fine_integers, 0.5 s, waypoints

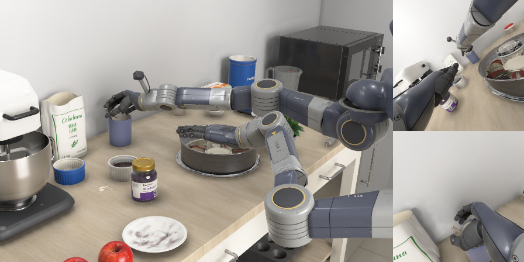R 736 -672 123, 84 -5 -54, 4 -99 16, 34, tips 15 22 125, 24 71 125, 6 71 125, -10 40 66, -22 39 59. L 456 -324 106, 38 -28 -88, -66 59 -47, 28, tips 55 -104 74, 27 -141 100, 4 -153 102, -17 -144 97, -40 -123 85. Camera 640 869 660, -12 -92 -37, -99 12 2
73563,-67198,12259,26494,1734,14356,3378,1498,2210,12450,2409,7109,12513,636,7067,12533,-974,3999,6568,-2159,3921,5874,45576,-32433,10619,-11724,25885,-6179,2842,5529,-10381,7393,2662,-14115,10002,408,-15333,10243,-1734,-14438,9705,-3986,-12274,8501

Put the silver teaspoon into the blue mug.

73058,-67097,13086,26497,1733,14354,3367,1495,2222,12451,2452,7097,12578,632,7050,12530,-975,3979,6510,-2144,3925,5914,45603,-32428,10607,-11723,25886,-6177,2730,5619,-10367,7392,2662,-14117,9900,401,-15346,10227,-1734,-14438,9805,-3991,-12271,8449
